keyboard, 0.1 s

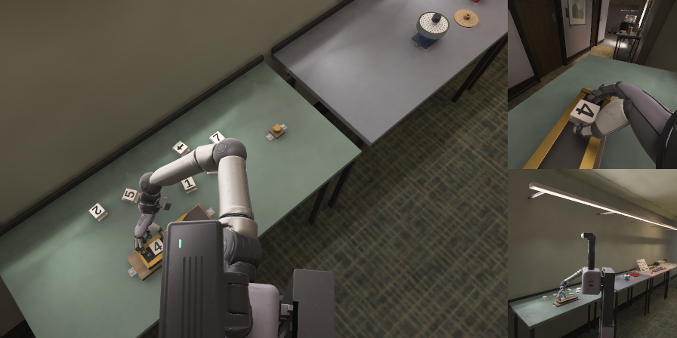R -304 1262 344, 43 73 -53, -77 0 -63, 51, tips 13 8 105, 20 70 105, 5 74 105, -8 35 54. Base. Camera 1311, 0 90 44, 100 0 0

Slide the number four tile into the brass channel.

> a1 r7 w1 e1 x1 middle 0 -2 0
